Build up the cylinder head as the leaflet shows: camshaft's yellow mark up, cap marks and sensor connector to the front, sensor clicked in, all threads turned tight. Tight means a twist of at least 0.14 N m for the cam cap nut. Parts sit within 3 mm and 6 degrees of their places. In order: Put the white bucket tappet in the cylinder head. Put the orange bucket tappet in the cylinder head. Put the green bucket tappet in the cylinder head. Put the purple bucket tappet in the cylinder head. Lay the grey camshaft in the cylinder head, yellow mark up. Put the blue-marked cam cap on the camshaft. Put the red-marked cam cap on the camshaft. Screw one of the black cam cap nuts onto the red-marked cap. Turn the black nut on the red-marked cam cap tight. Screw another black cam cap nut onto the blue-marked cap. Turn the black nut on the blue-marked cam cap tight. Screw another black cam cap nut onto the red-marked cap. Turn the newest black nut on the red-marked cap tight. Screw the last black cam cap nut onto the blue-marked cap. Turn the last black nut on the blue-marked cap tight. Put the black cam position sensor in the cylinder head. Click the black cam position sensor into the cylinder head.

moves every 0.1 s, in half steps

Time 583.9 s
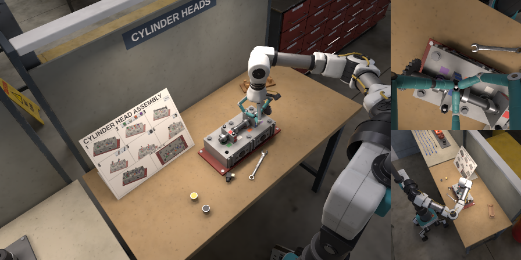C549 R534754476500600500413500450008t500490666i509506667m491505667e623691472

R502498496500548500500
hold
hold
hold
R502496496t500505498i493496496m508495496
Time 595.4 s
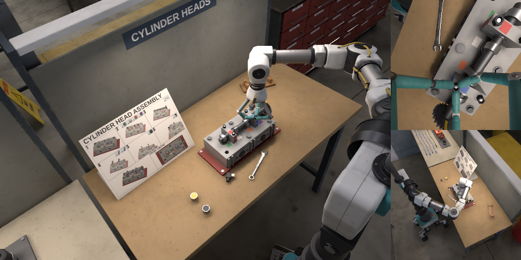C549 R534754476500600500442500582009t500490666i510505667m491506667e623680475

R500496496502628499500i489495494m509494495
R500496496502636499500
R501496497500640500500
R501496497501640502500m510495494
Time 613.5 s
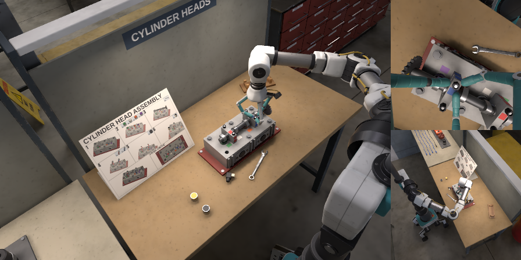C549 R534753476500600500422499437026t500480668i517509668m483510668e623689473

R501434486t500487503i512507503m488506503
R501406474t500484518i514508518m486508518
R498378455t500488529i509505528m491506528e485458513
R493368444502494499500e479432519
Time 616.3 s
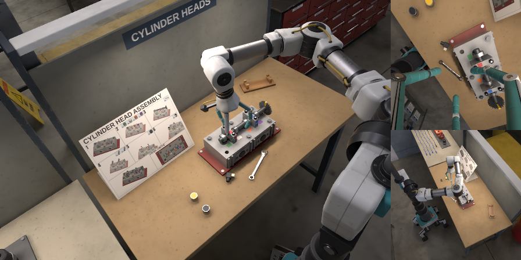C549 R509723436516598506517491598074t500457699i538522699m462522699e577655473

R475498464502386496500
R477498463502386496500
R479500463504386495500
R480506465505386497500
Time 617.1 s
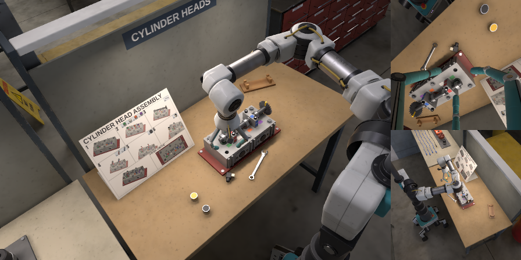C549 R501728427497597523408488538074t500457699i538522699m462522699e569653469

R486596476503442501500e498548501
R487628482e492568498
R493638488e491572496
R496624493e495566496
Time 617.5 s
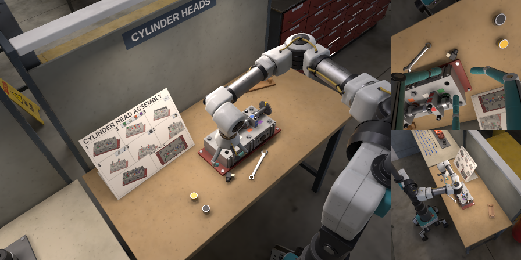C549 R499749425493597523403488520074t500457699i538522699m462522699e567662468

R500594496
R501562497
R501530497
hold
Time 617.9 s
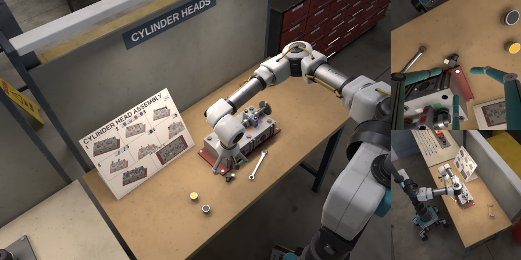C549 R499760424493597523403488520074t500457699i538522699m462522699e566669468

R501502497
hold
hold
Rt500491500i494497500m506496500
Ri497498502m503498502
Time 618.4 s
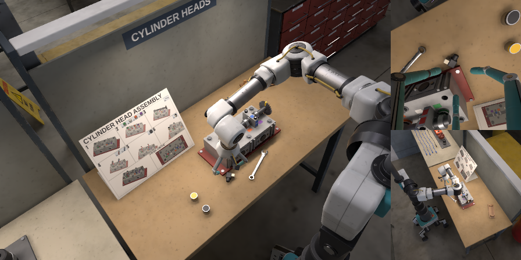C549 R499760425492597523403488520074t500454699i536521699m463521699e567670468

Rt500492500i497498501m503498501
Ri497498501m503498501
Ri496498501m505497501
Ri496498501m505497501
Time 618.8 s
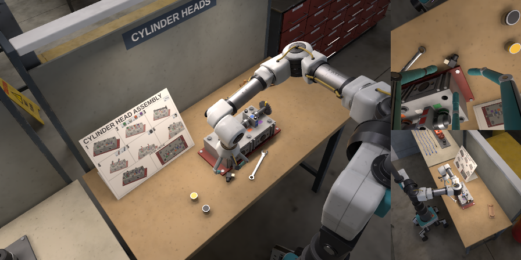C549 R499760425492597523403488520071t500446699i531518701m468518701e567670468

Ri495497500m505497500
Ri494497500m506497500
Ri495497500m506497500
Ri495497500m506497500
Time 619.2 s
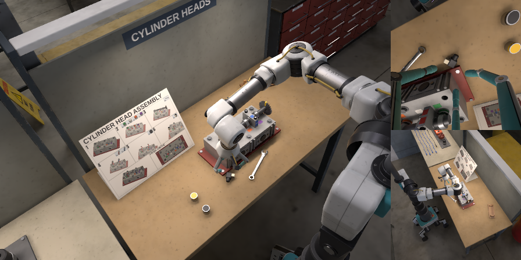C549 R499760425492597523403488520061t500446699i525515701m476514702e567670468

Ri495497500m506496500
Ri495497500m506496499
Ri495497499m506496499
Ri494497499m506497499
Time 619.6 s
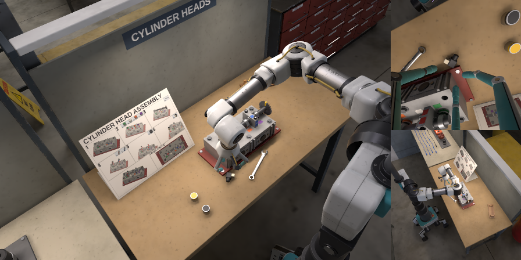C549 R499760425492597523403488520050t500446699i519511701m483510701e567670468

R501508497i495497499m505497499
R501520497i495497500m505497499
R500536496i495497499m505497499
R498546497i495497499m504498499
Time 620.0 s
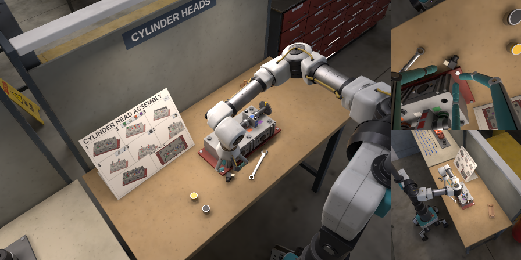C549 R499763424492597523403488520040t500446699i512507700m490506700e566671467

R499550498i495497499
R499548498500500500500i497498500m501499500
R501544497
R499538498
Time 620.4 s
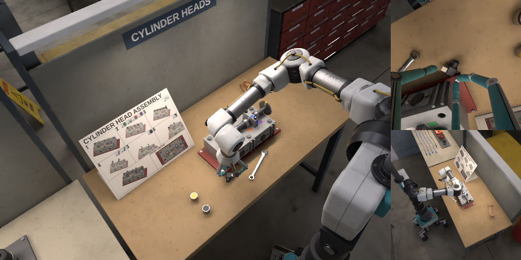C549 R499772425493597523403488521035t500446699i508504699m492504699e566676466

R501530497
R501524497
R501514497
hold
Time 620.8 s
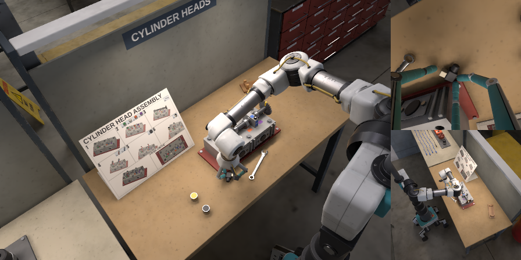C549 R499777425493597523403488521035t500446699i508504700m492504699e566679466

hold
Rm500501501
hold
Rt500509500
hold
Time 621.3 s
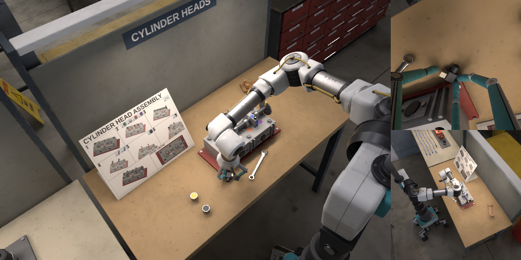C549 R499777424493597523403488520031t500452699i508504700m493504700e566679466

R499500498t500509500m500501501
Rt500507500m499502501
Rt500507500
Rt500507500m498502500
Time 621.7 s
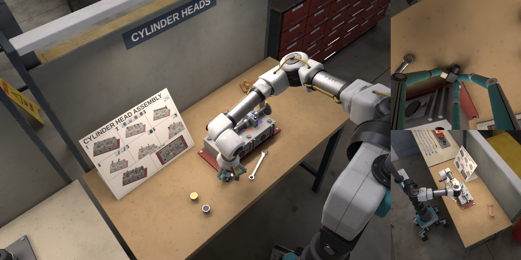C549 R499777425493597523403488521026t500459700i507505700m493505700e565679466

Rt500507500
Rm497501500
Ri500497499m496499500
Rt500505499i500496499m496498501
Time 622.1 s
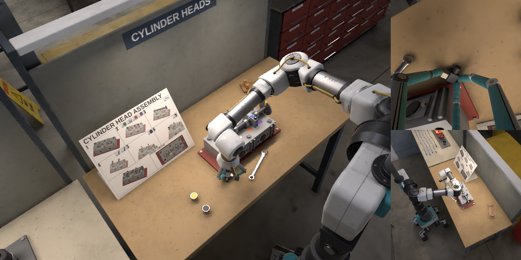C549 R499777424493597523403488521026t500461700i507506699m493506699e565679466

Ri500495499m496496501
Ri501494499m497494501
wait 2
R505488493500502500500
R508478486500508500500
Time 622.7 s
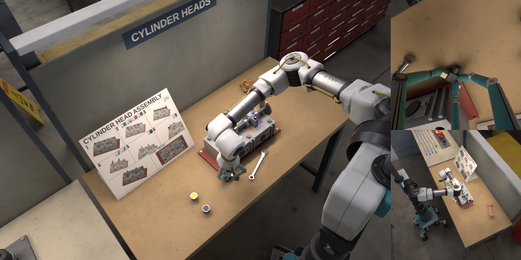C549 R499777424493597523403488521026t500459700i508504699m492504700e565679466

R510478473500536500500
R511486462500568500500i500501501m501501499
R509496456500590500500m502502499
R510502457501592497500i499501501m502501499
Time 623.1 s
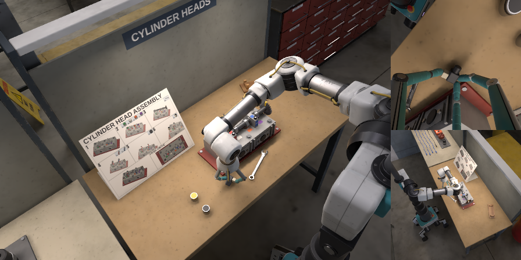C549 R501775418502597523419488557026t500462700i508507700m493507699e561681463

R507510468502568499500i499498500m501498499
R506518478500540500500i499495500m500495500
R503514489500518500500i499493498m500493500
hold
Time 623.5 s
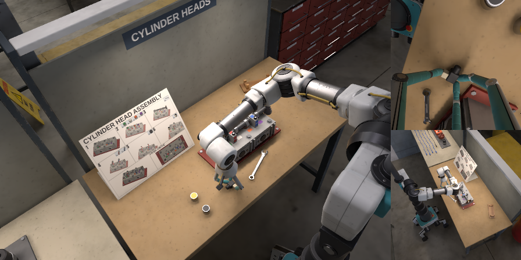C549 R503777415508597522435488575025t500461700i507505700m493505700e558686459

hold
R501500497
Ri501500500m500500499
hold
Ri501499500m499499499
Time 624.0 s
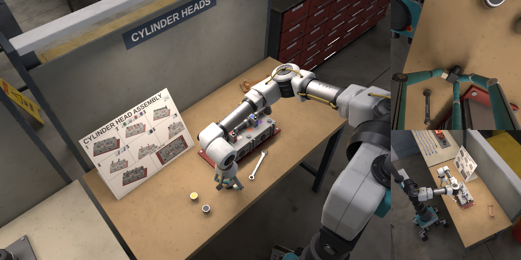C549 R503778415509597522435489575026t500461700i508506700m493506699e558686459

R499498498501500502500t500490501i501497500m499496500
Ri501495500m499494500
R501498497t500490500i500495499m500494500
Rt500493499i499500499m501500500
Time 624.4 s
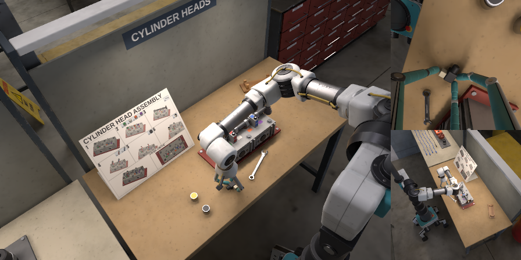C549 R503778415508597522436488576032t500451700i509501699m492501699e558686459

Ri499502500m501503500
Ri499503501
Rm500502500
Ri500501500
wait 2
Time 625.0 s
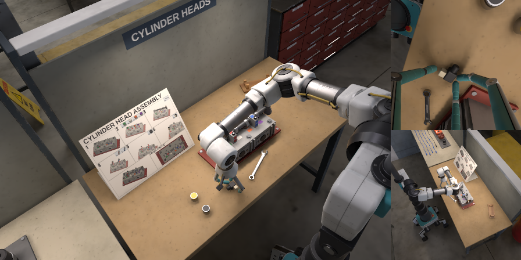C549 R503778415508597522436488575035t500446700i508504700m493504699e558686459

R499488498
R500476500498500501500
R499462503491500508500
R504456507480500518500
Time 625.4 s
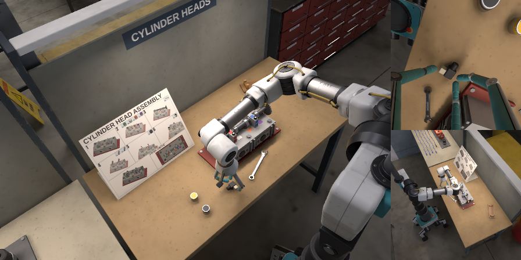C549 R502774415506598519436489576035t500446700i508504700m493504699e560684461

R511464512461502536500
R517478513445502552500
R522490515434502563500
R524494514433500568500
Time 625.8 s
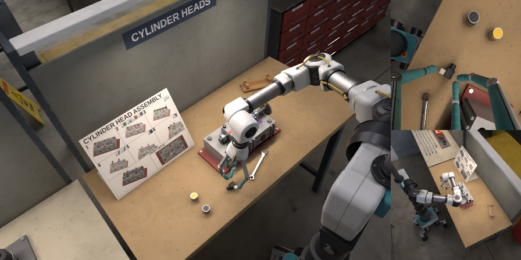C549 R503770416476596487439495579035t500446700i508504700m493504699e588686472

R521498513436500566500
R516500512445502561500
R509500511460504548500
R503500510475504533500
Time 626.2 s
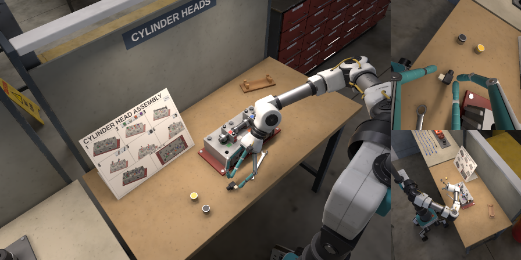C549 R504769416448576461440500580035t500446700i508504700m493504699e622692472

R500500504486502520500
hold
hold
R500500496
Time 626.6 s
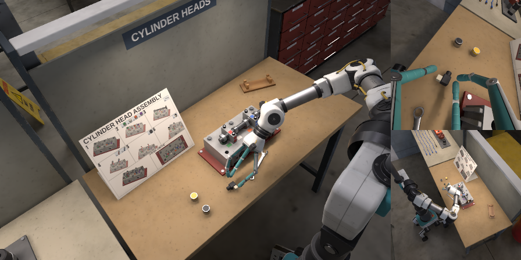C549 R504769416443570458441500580035t500446700i508504700m493504699e627694470

hold
hold
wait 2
R500500496
hold
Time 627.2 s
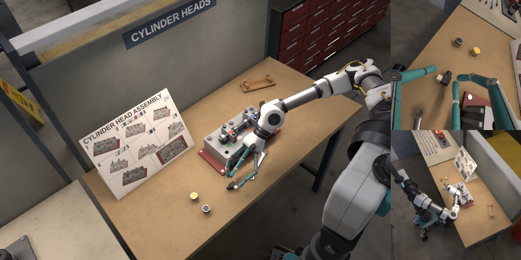C549 R504769416443570458441500580035t500446700i508504700m493504699e628694470

hold
hold
R500510496502500499500
R500524496
R500536496
